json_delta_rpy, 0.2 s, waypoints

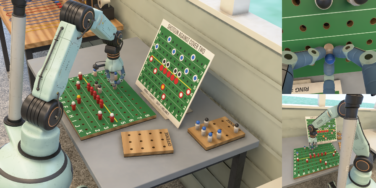R 384 289 58, 3 5 -100, 57 82 6, 15, tips 0 -14 145, 14 7 145, -14 8 145. Base. Camera -284 -1264 1092, 39 74 -55, 89 -46 1

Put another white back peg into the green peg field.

{"arm": {"position": {"x": 0.1, "y": 0.3, "z": 0.0}, "grip": 0.20, "thumb": {"thumb_x": 0.0, "thumb_y": -8.7, "thumb_z": 1.0}, "index": {"index_x": 5.6, "index_y": 3.8, "index_z": 1.1}, "middle": {"middle_x": -5.6, "middle_y": 3.8, "middle_z": 1.1}}, "base": {"forward": 0.1, "left": 0.0, "turn_left": 0.0}}
